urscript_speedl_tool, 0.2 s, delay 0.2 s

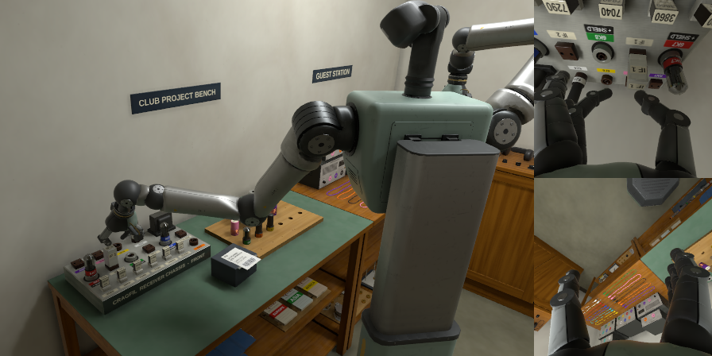R 652 344 1365, 0 100 0, -99 0 -14, 126, tips 0 -75 145, 23 74 147, 0 74 147, -23 74 147. L -457 685 1094, -36 87 35, -66 3 -75, 32, tips 0 26 143, 23 -80 144, 0 -23 146, -23 -84 143. Base. Camera 845, 1 38 92, 100 -4 0

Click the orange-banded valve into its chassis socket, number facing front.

speedl(in_tool([0.000, -0.002, 0.001, 0.00, 0.00, 0.00]), a=5) # right
rq_move(0) # right
set_thumb([0.000, 0.000, 0.000]) # right
set_index([0.000, 0.000, 0.000]) # right
set_middle([0.000, 0.000, 0.000]) # right
set_ring([0.000, 0.000, 0.000]) # right
speedl(in_tool([0.054, -0.221, -0.039, -0.02, 0.08, 0.00]), a=5) # left
rq_move(180) # left
set_thumb([0.000, -0.005, 0.003]) # left
set_index([0.000, -0.020, -0.015]) # left
set_middle([0.000, 0.000, 0.000]) # left
set_ring([0.000, -0.016, -0.014]) # left
set_base([0.000, 0.000, 0.00])
